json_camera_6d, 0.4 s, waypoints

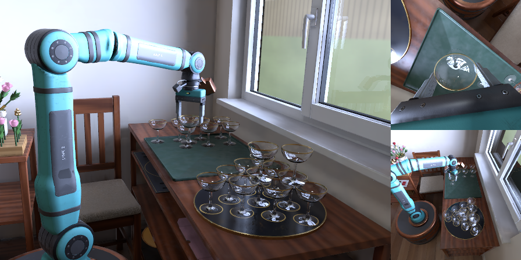R -22 -45 1503, -3 97 26, -91 -13 39, 86. Base. Camera 1295, 3 -97 -25
{"arm": {"position": [-0.022, -0.045, 1.503], "rotation": [-0.406, 0.224, -0.886, -0.913, -0.132, 0.385], "gripper": 0.086}, "base": [0.000, 0.000, 0.000]}

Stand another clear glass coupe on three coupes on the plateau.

{"arm": {"position": [0.070, -0.046, 1.372], "rotation": [-0.373, 0.221, -0.901, -0.927, -0.124, 0.353], "gripper": 0.082}, "base": [0.000, 0.000, 0.000]}
